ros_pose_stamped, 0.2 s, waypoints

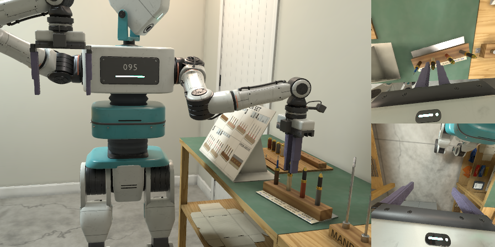R 350 -200 350, 0 0 -100, 0 100 0, 128. L 418 496 115, 0 0 -100, 99 16 0, 21. Base. Camera 1437 -66 486, -96 20 -21, 20 98 3
right_pose: {position: {x: 0.3500, y: -0.1997, z: 0.3504}, orientation: {x: 0.000, y: -1.000, z: 0.000, w: 0.000}}
right_gripper: {position: 0.1280}
left_pose: {position: {x: 0.4175, y: 0.4963, z: 0.1151}, orientation: {x: -0.650, y: -0.760, z: 0.000, w: 0.001}}
left_gripper: {position: 0.0212}
base: {forward: 0.0000, left: 0.0000, turn_left: 0.000}

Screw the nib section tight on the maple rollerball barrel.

right_pose: {position: {x: 0.3497, y: -0.2000, z: 0.3506}, orientation: {x: 0.000, y: -1.000, z: 0.000, w: 0.000}}
left_pose: {position: {x: 0.4167, y: 0.4968, z: 0.1161}, orientation: {x: -0.640, y: -0.768, z: 0.000, w: 0.001}}
left_gripper: {position: 0.0262}
base: {forward: 0.0002, left: 0.0000, turn_left: 0.000}
